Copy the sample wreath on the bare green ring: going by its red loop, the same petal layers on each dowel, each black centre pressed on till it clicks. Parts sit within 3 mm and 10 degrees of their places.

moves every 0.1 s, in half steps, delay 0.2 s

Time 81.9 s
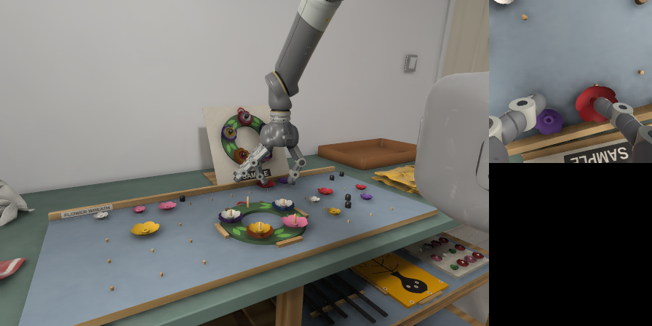C515 R524569460499600500400499491060t500456676i530625656m500540678r470622660e549437387

R485500485m500501500
R485498485
R487500485
R489500487
R495500491
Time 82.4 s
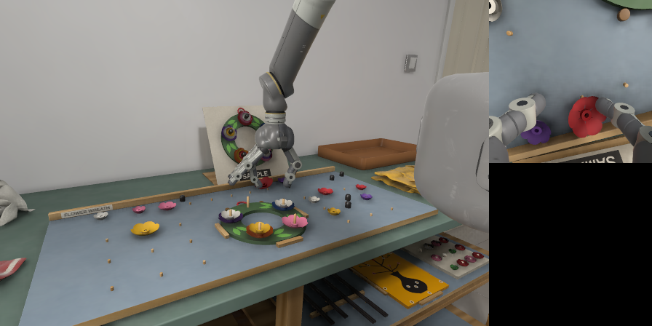C515 R520570456500600500400500491063t500456676i530625656m500543678r470622660e546435386

R498498496
R500488500
R500476500
R500470500
R500472500
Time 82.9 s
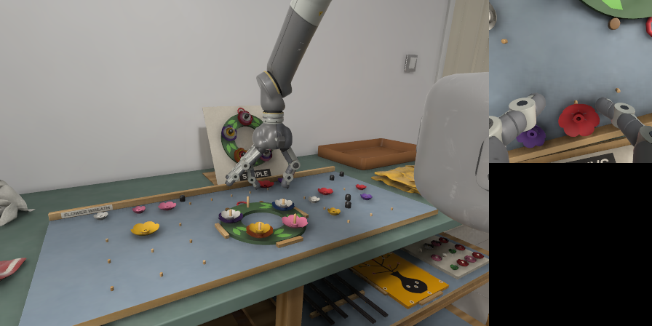C515 R519568454500600500400500490063t500456676i530625656m500543678r470622660e546433385

R500484500
hold
hold
R493502513500494500500
R485502527500490500500
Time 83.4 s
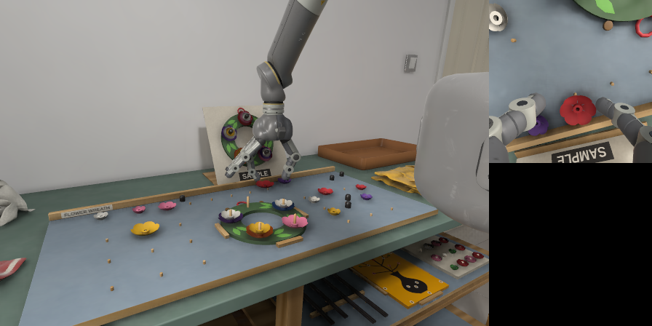C515 R519563454500600500400500491063t500456676i530625656m500543678r470622660e546430384

R481502532500488500500
R481504530500488500500
R490502519
R497500506
hold
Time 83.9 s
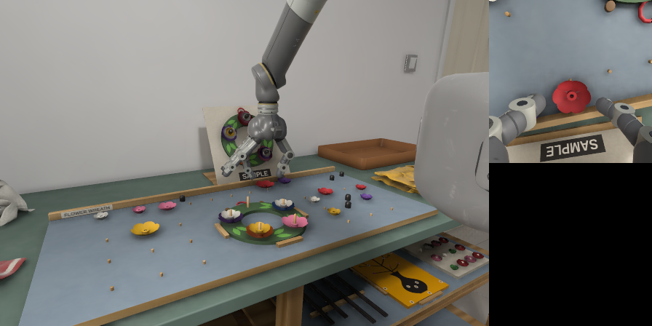C515 R515564461500600499402500481063t500456676i530625656m500543678r470622660e545438387

hold
R500516500
R500532500
R500536498
R500526500
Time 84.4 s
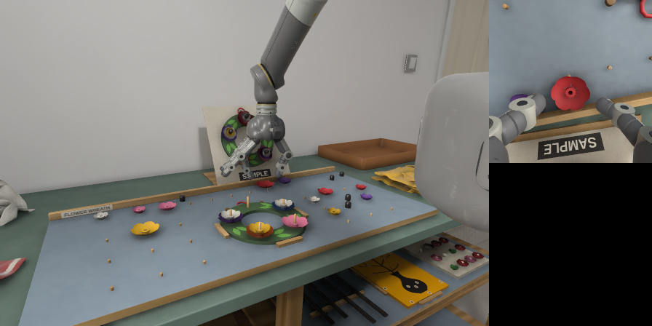C515 R515566461500600500402500481063t500456676i530625656m500543678r470622660e545440387

R500514498
hold
R500502500
Rm500499500
Rt500504500m500496500r500503497
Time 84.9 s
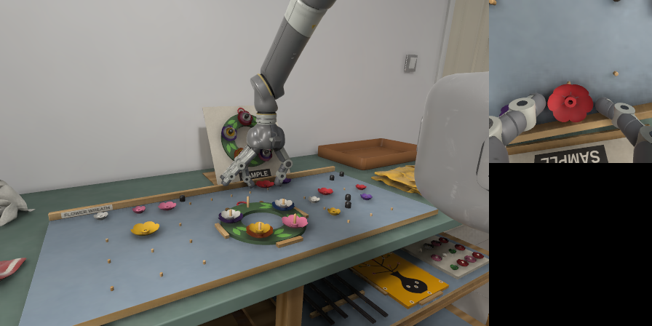C515 R515571461500600500402500481063t500456676i530625656m500542678r470622660e545442388

Rt500505500m500495500
hold
Rt500505500m500495500
Rt500505500m500495500
Rt500501500i500499501m500499500
R500500500t500502499i500495504m500496499r500501499
R500488500500504500500i500493506r500499501
R498470498500508500500t500503499i500493506m500495499r500498502
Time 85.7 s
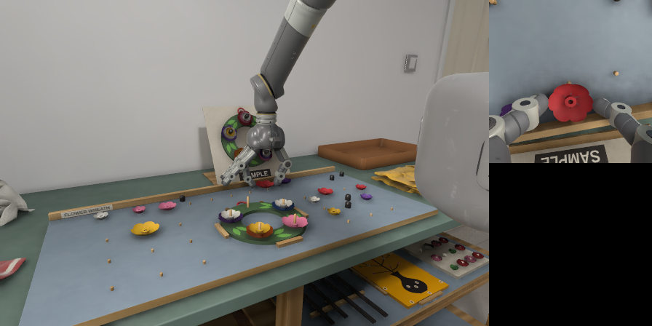C515 R515571461500600500402500481055t500460676i530624658m500538678r470621661e545442388

R493448483500518500500i500493506r500498501
R487440463500532500500i500493505r500498501
R478448434500540500500
R469466405498544500500r500495504
R462482388498548500500i500498501r500494504
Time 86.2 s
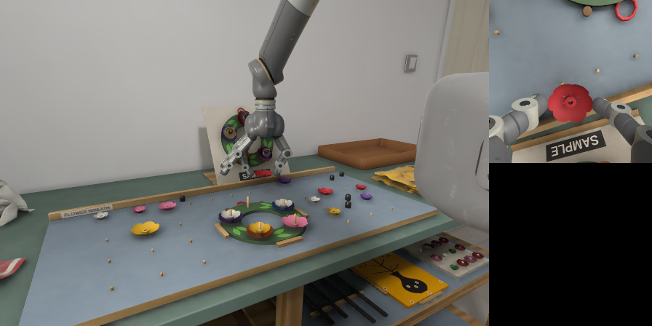C515 R512559453499600501400499505054t500460675i530613666m500538678r470617663e542428381

R460494384500548498500
R466504392498544498500
R472508411498540500500
R481514444498532500500e467490471
R489518471498520500500
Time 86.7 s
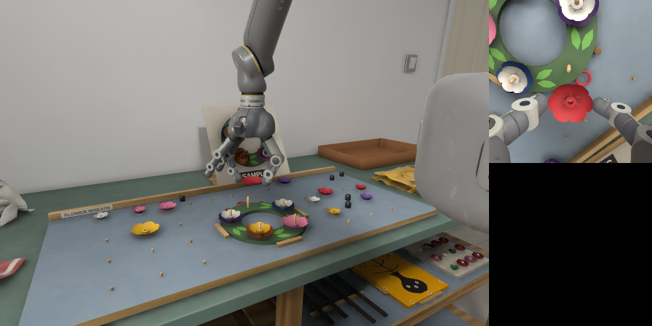C515 R502558422500600501413499550054t500460675i530611667m500538678r470611668e532413366

R495512488498508500500
hold
hold
R498500500
hold
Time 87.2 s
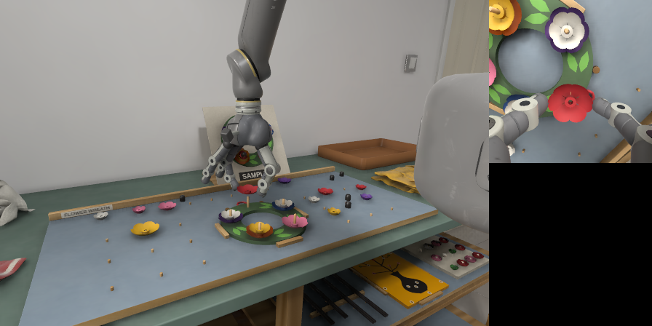C515 R502559420500600500417500555054t500460675i530611667m500538678r470611668e529413364

R500500500
R502502500
R502506500
R500510500
R500508500
R500506500
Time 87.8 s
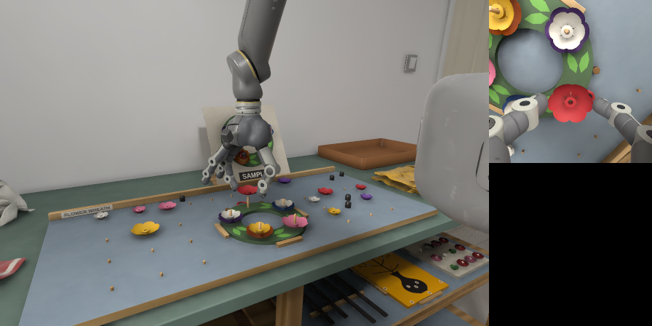C515 R501561420500600500416500555054t500460675i530611667m500538678r470611667e528414365

R500504500
R500506500
R500508500
R500512500
R500518500
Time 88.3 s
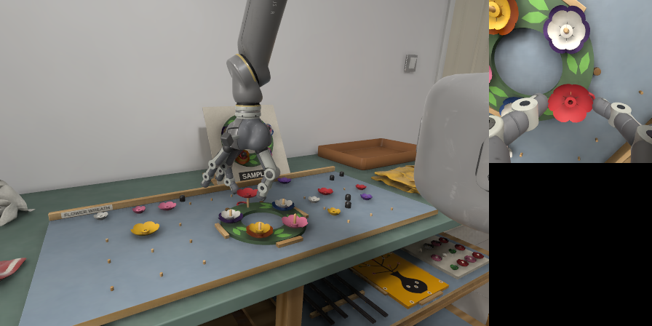C515 R501563420500600500416500555054t500460675i530611667m500538678r470611667e528415365

R500520500
R500520500
R500516500
R500512498
hold
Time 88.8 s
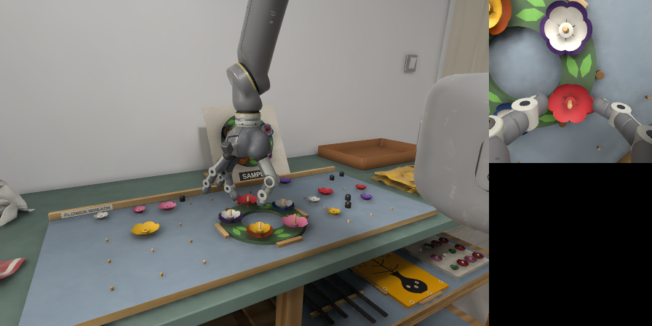C515 R501567420500600500416500555054t500460675i530611667m500538678r470611667e527419368

R500502500
hold
hold
hold
Rt500502500m500498500
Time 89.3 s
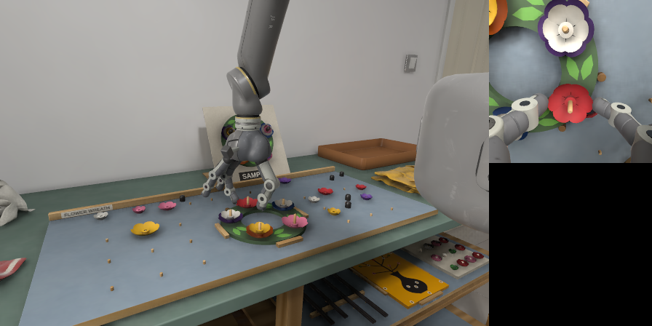C515 R501569420500600500416500555054t500460675i530611667m500538678r470611667e527419368

Rt500500499m500499500
Rt500498500m500502500
Rt500497500m500503500
hold
Ri500501499r500501499
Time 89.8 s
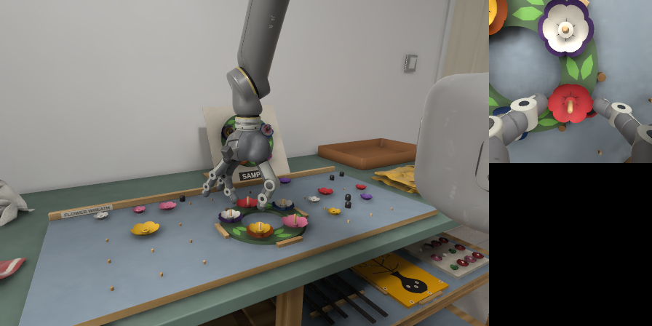C515 R501569420500600500416500555058t500459675i530611667m500539678r470611667e527419368

R500494500i500507495r500507495
R500482500i500510493r500510493
R492470499t500499500i500509493m500501500r500510493
R474460500500502500500i500507494r500507494
R445462503i500505496r500504496
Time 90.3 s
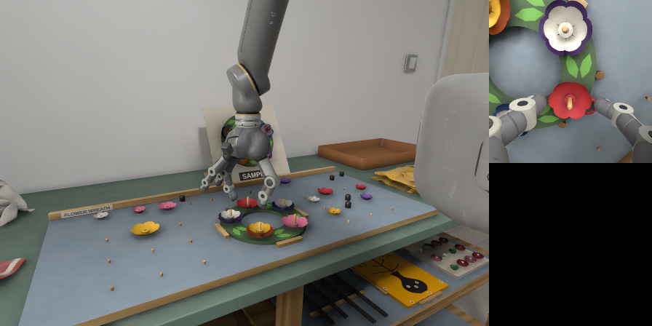C515 R501565420500600500416500555060t500457675i530619661m500541678r470620661e527417366

R417474504
R399486505r500502498
R389494506
R389500506
R389504504r500501500
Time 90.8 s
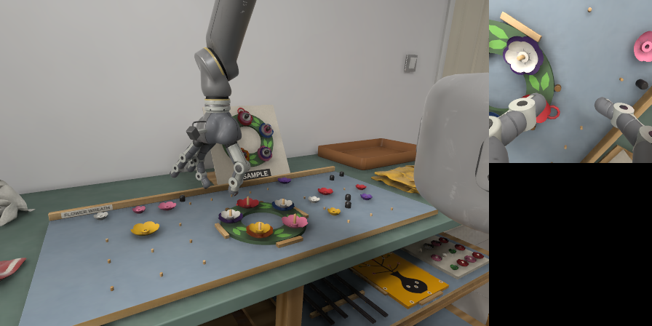C515 R477558421500600500417500556061t500457675i530624657m500541678r470624657e517421362

R397508505
R413514504
R440520503
R468522501
R490518501
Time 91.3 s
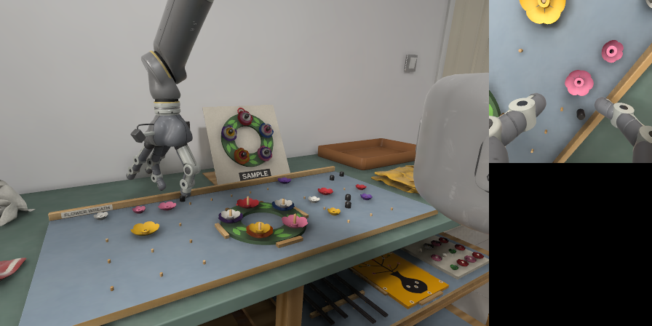C515 R451562422501600500417501556061t500457675i530624657m500541678r470625657e505436361

R498508500
hold
hold
R500514498500504500500t500504500m500495500
R501530494500508500500
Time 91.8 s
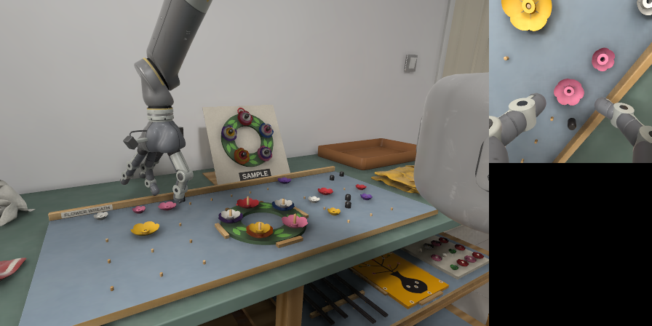C515 R450564422500600500417500556061t500457675i530624657m500541678r470625657e504438361

R501534494t500504500
R500526498t500502500
R500514500t500503500i500495504m500496499r500497503
R500504500t500501500i500500499m500498500r500499500
Rt500503500i500497503m500496500r500498502
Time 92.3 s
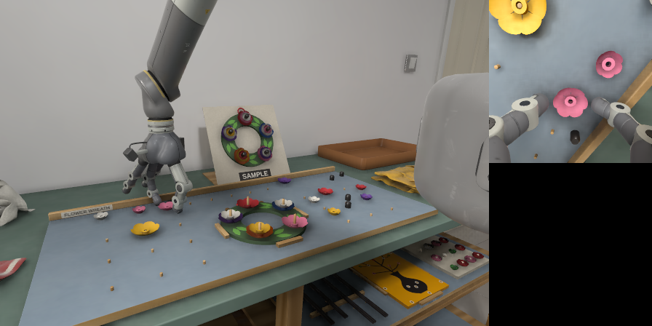C515 R450571421500600500419500558052t500461676i530623658m500536678r470624657e503443362

Ri500495504m500496500r500496503
Rt500503500r500492506
Rt500503500i500494505m500497500r500494505
Rt500503500i500494504m500497500r500493505
R500492500t500503500i500494504m500497500r500494504
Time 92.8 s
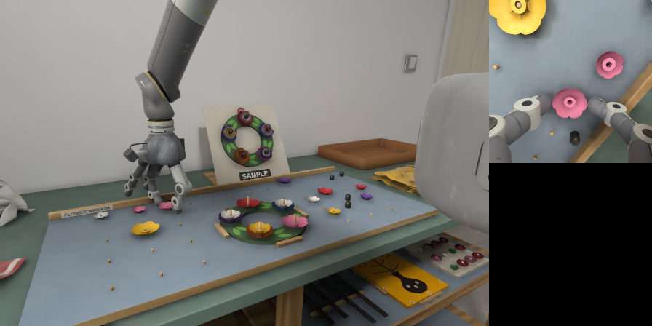C515 R450571421500600500419500558044t500464676i530616664m500531677r470617664e503442362

R500482500t500503500i500496502r500496503
R504464500t500503500i500498501m500497500r500498502
R516450499m500496499
R544448500500498500500
R574454499t500503499m500495499r500501499
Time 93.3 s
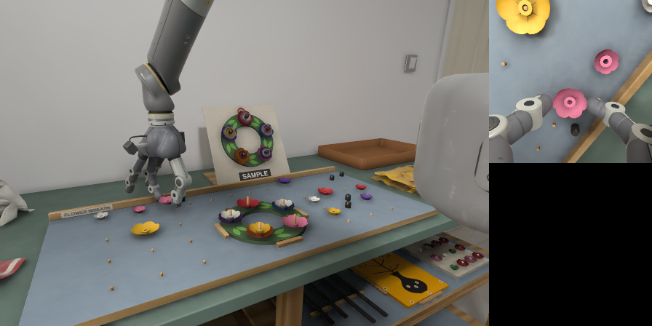C515 R452564421500600500419500558042t500465676i530611667m500531678r470612667e505436360

R600468499m500496499
R619482497498498500500
R627494496r500499500
R625500497500498498500
R611506498500498498500
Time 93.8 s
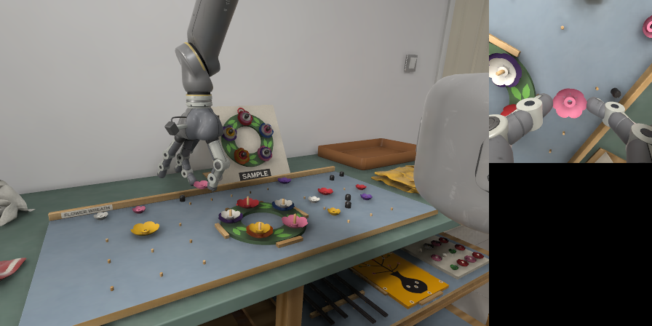C515 R484556420499600500418499557041t500466676i530611667m500530678r470611667e520418361

R589508498498498498500
R558514497498498498500
R530518499
R510512499
hold
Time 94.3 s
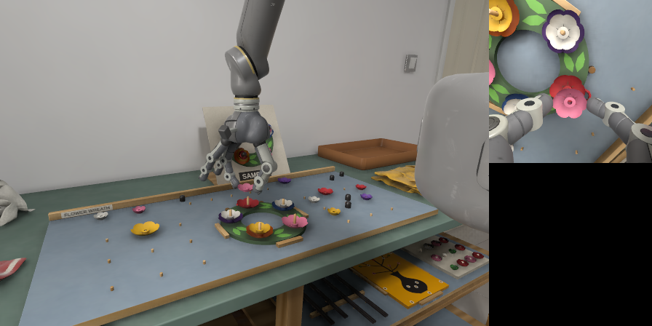C515 R501559420500600500417500555041t500466676i530611667m500530678r470611667e529413364

hold
hold
R500504500
R498508500
R498510500
R500508500
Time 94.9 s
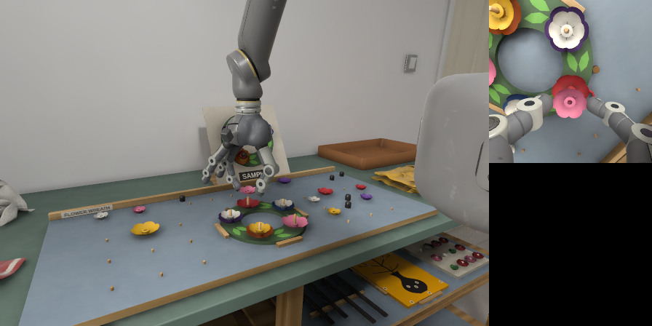C515 R502560420500600500417500555041t500466676i530611667m500530678r470611667e529414365

R500506500
R500504500
R500506500
R500508500
R500512500
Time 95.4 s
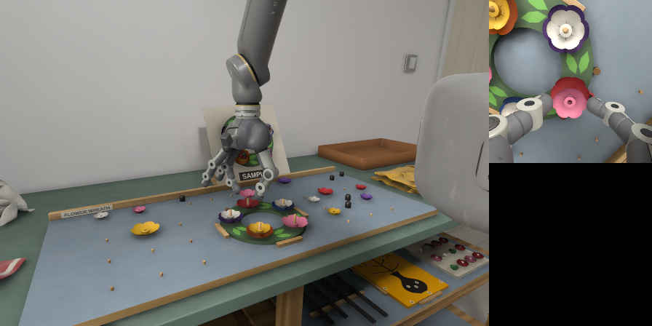C515 R501562420500600500417500555041t500466676i530611667m500530678r470611667e528415366

R500514500
R500514500e492508501
R502510500
R500506498
hold
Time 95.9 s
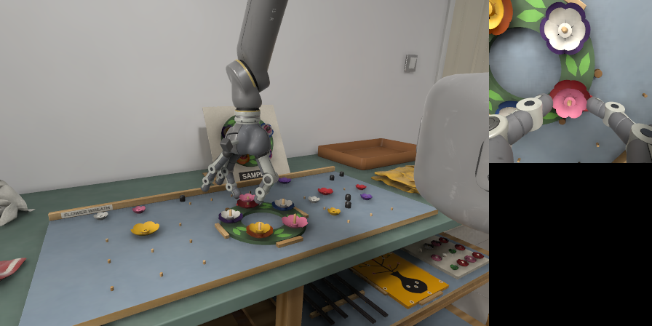C515 R501566420500600500417500555041t500466676i530611667m500530678r470611667e527417367

hold
hold
Rt500501500m500498500
Rt500501500m500499500
Rt500498500m500502500
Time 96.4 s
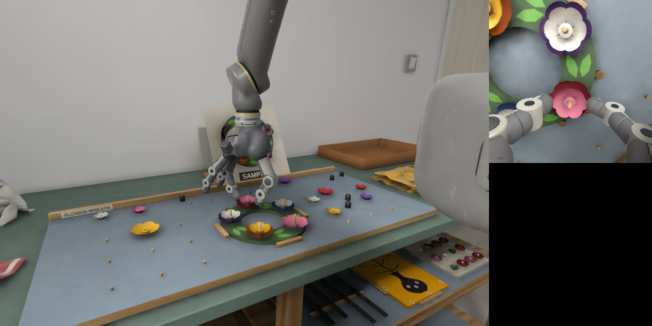C515 R501566420500600500417500555041t500466676i530611667m500530678r470611667e527417367

Rt500497500m500503500
Rt500497500
Ri500501499m500503500r500501499
Rt500499500i500507495r500507496
Ri500510493r500510493
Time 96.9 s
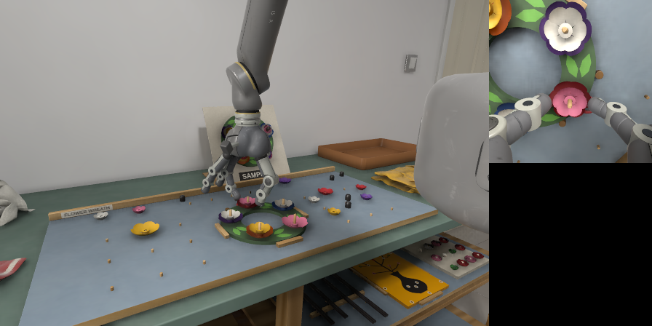C515 R501566420500600500417500555047t500463676i530611667m500533678r470611667e527417367

R500492500r500509493
R500482500i500507494r500505495
R505468507500490500500i500505496r500503497
R512454519500474500500r500506494
R524456542500460500500
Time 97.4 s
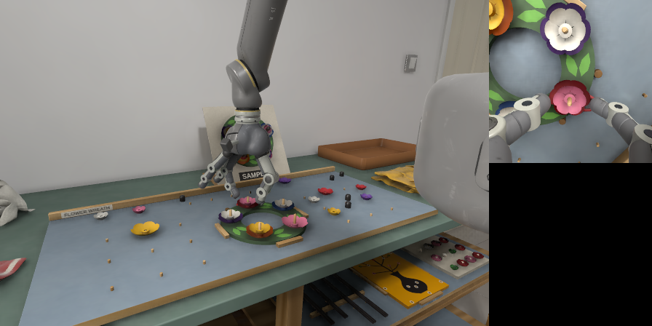C515 R501563420500600500416500554049t500463676i530621659m500535678r470618663e528415365

R542474568500450500500
R552490587498444500500
R556498595498442500500
R558500596500444500500
R560500596502448500500
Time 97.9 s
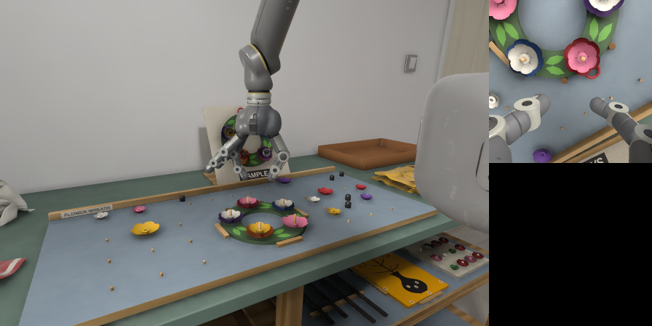C515 R513555439500600499400500506049t500463676i530624657m500535678r470619662e542418375

R558502596502458500500
R558502596500470500500
R551512583500484500500
R538530564502494500500
R522538540
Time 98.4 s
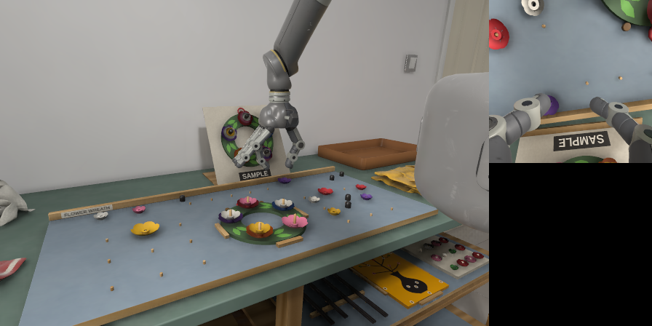C515 R527556463500600499404500472049t500463676i530624657m500535678r470619662e554433387

R510534519
R504524504
hold
hold
hold
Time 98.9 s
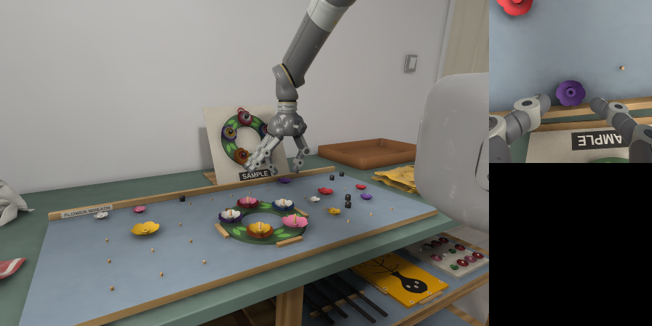C515 R532564471500600500404500471049t500463676i530624657m500535678r470619662e555442391

hold
R498516500
R498532500500502500500
R500534500
R500526500
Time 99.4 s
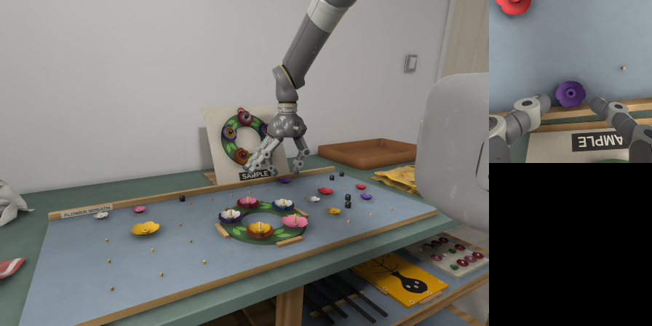C515 R532566471500600500404500471049t500463676i530624657m500535678r470619662e555445391

R500514500
hold
hold
Rt500504500m500497500
Rt500505500m500496500
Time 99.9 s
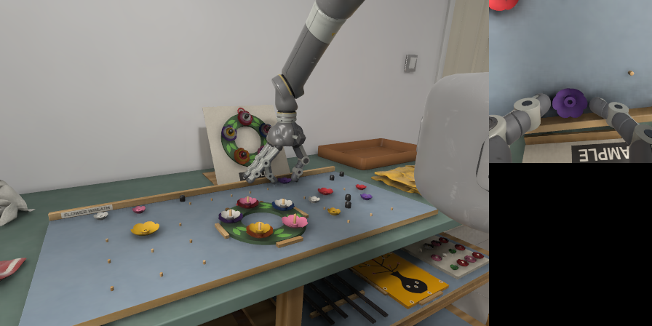C515 R532571471500600500404500471048t500463676i530624657m500535678r470619662e554447392

hold
Rt500505500m500496500
Rt500501500m500499500
Rt500502499i500497503m500496499r500504496
R500502500i500494505r500502499
R500494500t500503499i500493505m500495499r500501500
R500484498r500499500
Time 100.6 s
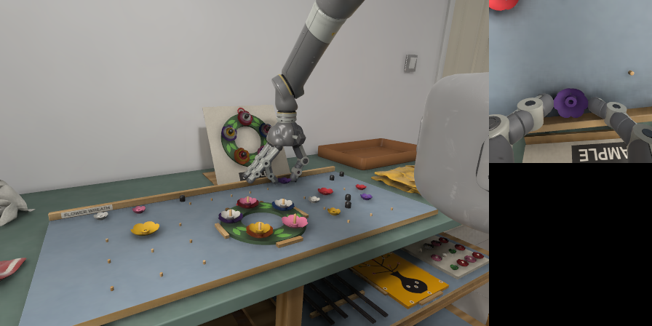C515 R532571471500600500404500471042t500467675i530622659m500532678r470618663e554447392

R501466494i500494504
R499452486500498500500
R497448462500496502500
R496454433500496500500i500496503r500504497
R493466405500496500500
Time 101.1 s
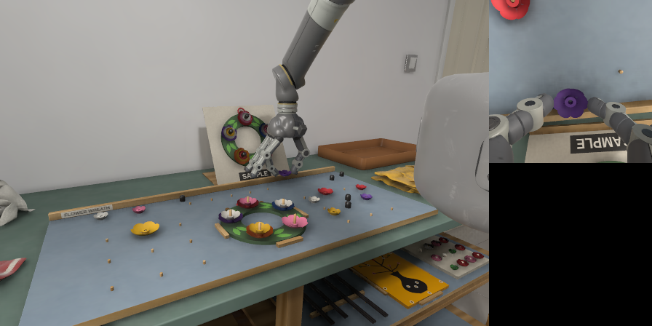C515 R531561467500600500405500470041t500467675i530613665m500531677r470612667e556436388

R490478385498496500500
R491490377498496500500
R491496377498496500500e486434451
R491500377498494500500
R491500377498494500500
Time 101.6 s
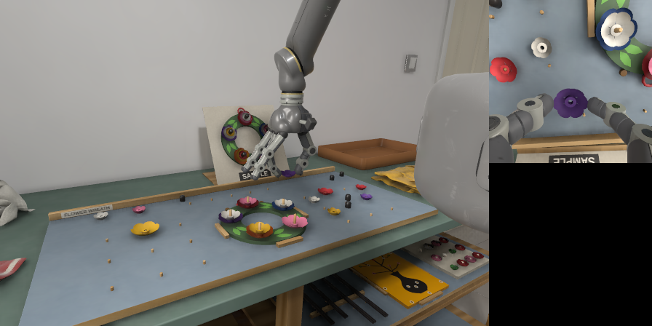C515 R530556436500600501406500466041t500467675i530610668m500531677r470614666e555413375

R493502377
R493502381498496500500
R492506395
R494508413498496500500
R497514444
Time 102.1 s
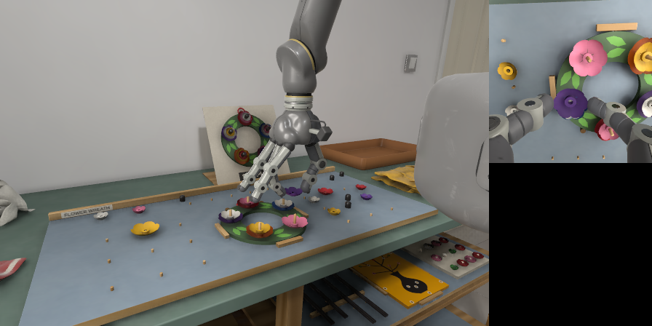C515 R527557403499600501407500462041t500467675i530610668m500531677r470614666e551400362

R499516472
R499510490
hold
R500500500498498500500
R500500500
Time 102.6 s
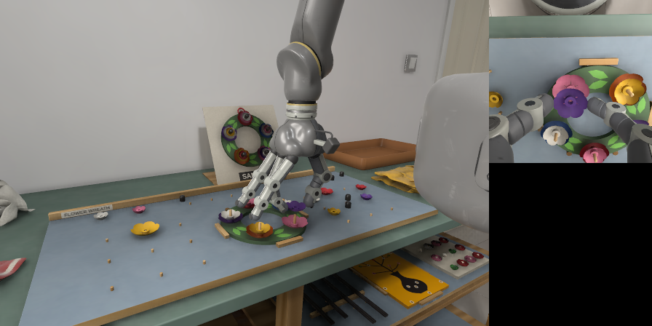C515 R527559394500600501408500461041t500467675i530610668m500531677r470614666e548400361

hold
R500502500
R500504500
R500508500
R500508500
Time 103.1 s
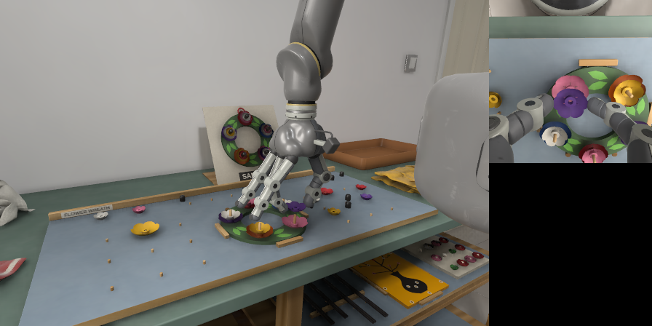C515 R527560394500600500408500460041t500467675i530610668m500531677r470614666e549400361

R500508500
R500506500
R500504500
R500504500
R500508500
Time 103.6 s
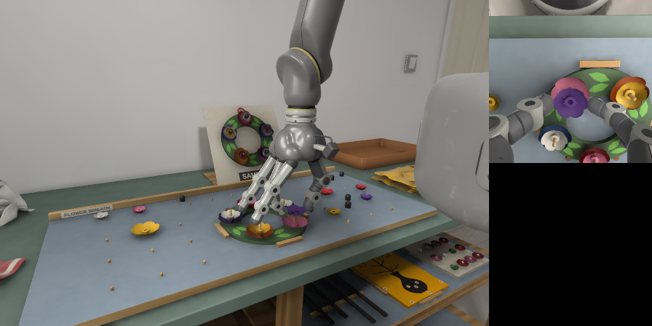C515 R527562394500600500408500460041t500467675i530610668m500531677r470614666e548402362

R500512500
R500516500
R500514500
R500510500
R500506500
